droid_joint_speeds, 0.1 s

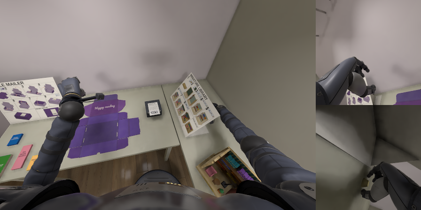R joints 35 31 -38 41 116 -22 -142, 694 -370 16, 71 -30 -64, 39 92 0, 25, tips 15 19 124, 15 75 126, 6 44 74, -10 40 66, -22 39 59. L joints 1 37 0 132 -19 -69 50, 529 398 350, 62 35 -70, -61 -35 -71, 28, tips 14 -18 124, 15 -76 126, 6 -44 74, -10 -40 66, -21 -39 60. Torso joints 798. Base. Head 0 52. Camera 125 0 723, 61 0 -79, 0 -100 0

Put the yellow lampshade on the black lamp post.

[0.00, 0.00, 0.00, 0.00, 0.00, 0.00, 0.00, 0.75, 0.000, 0.026, 0.000, 0.000, -0.025, 0.000, 0.000, 0.000, 0.000, 0.000, 0.000, 0.000, 0.000, 0.000, 0.000, 0.00, 0.00, 0.00, 0.00, 0.00, 0.00, 0.00, 0.72, 0.000, 0.000, 0.000, 0.000, 0.000, 0.000, 0.000, 0.000, 0.000, 0.000, 0.000, 0.000, 0.000, 0.000, 0.000, 0.000, 0.000, 0.000, 0.00, 0.00, 0.00]
